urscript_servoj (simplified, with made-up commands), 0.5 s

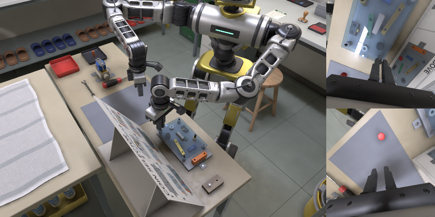R joints 101 63 -105 121 -89 83 -72, 372 -251 95, 0 0 -100, 78 63 0, 18. L joints 74 -10 -72 57 -115 98 139, 477 -94 63, 0 0 -100, 97 -23 0, 7. Torso joints 365. Base. Camera 1008 202 803, -61 -33 -73, -47 88 0
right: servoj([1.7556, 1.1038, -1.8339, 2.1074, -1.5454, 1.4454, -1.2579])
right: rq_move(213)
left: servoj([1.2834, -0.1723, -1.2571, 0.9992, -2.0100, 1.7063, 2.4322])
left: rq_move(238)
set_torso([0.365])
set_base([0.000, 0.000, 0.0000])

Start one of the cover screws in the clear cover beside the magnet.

left: servoj([1.2872, -0.1791, -1.2561, 0.9958, -2.0075, 1.7111, 2.4368])
left: rq_move(255)
